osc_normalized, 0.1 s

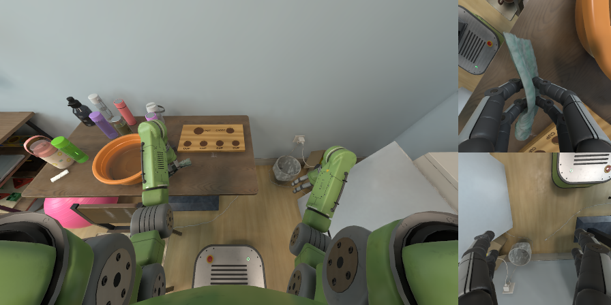R 413 -392 787, 0 0 -100, 1 100 0, 126, tips 18 -74 147, 18 74 147, -18 74 147, -18 -74 147. L 502 277 834, 0 0 -100, 79 61 0, 0, tips 19 2 146, 18 -12 146, -18 -8 147, -18 6 147. Base. Head 0 53. Camera 107 0 1486, 60 0 -80, 0 -100 0

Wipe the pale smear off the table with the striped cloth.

[0.000, 0.000, 0.000, 0.000, 0.000, 0.000, -1.00, 0.000, 0.000, 0.000, 0.000, 0.000, 0.000, 0.000, 0.000, 0.000, 0.000, 0.000, 0.000, -0.004, 0.001, 0.111, 0.001, 0.002, 0.069, 1.00, 0.000, 0.000, 0.000, 0.000, 0.000, 0.000, 0.000, 0.000, 0.000, 0.000, 0.000, 0.000, 0.000, 0.000, 0.000, 0.000, 0.000]
